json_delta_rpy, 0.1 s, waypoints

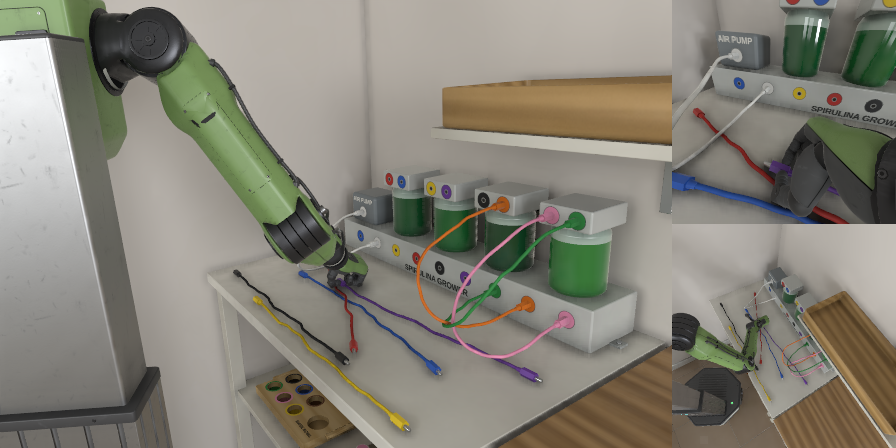R 439 -429 0, 42 22 -88, 47 -88 0, 3, tips 19 32 107, 19 56 109, 7 44 69, -10 41 61. Base. Camera -745 -403 508, 96 -1 -28, -3 -100 -6

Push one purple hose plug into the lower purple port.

{"arm": {"position": {"x": 0.3, "y": -1.5, "z": 13.9}, "rotation": {"roll": 0.3, "pitch": 0.4, "yaw": 0.0}, "grip": 0.00, "thumb": {"thumb_x": -0.8, "thumb_y": 11.0, "thumb_z": -5.8}, "index": {"index_x": 2.0, "index_y": -13.0, "index_z": -7.0}, "middle": {"middle_x": -0.1, "middle_y": 0.0, "middle_z": -0.2}, "ring": {"ring_x": 0.0, "ring_y": 0.2, "ring_z": -0.3}}, "base": {"forward": -0.1, "left": 0.0, "turn_left": 0.0}}
